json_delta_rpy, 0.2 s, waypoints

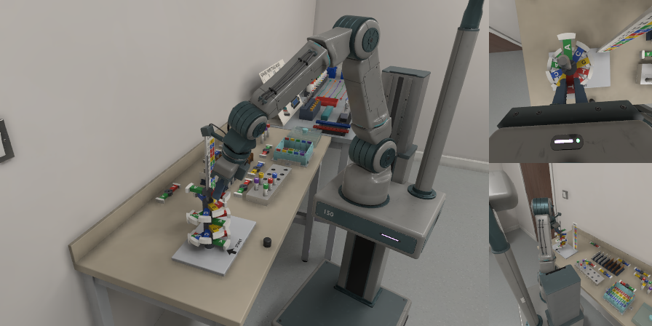R 523 -233 999, 8 -33 -94, -96 -27 1, 14. Base. Camera 1112 292 1491, -71 -54 -46, -61 79 2

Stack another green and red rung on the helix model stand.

{"arm": {"position": {"x": -0.8, "y": 0.5, "z": -18.1}, "rotation": {"roll": 0.1, "pitch": -0.1, "yaw": 0.1}, "grip": 0.00}}
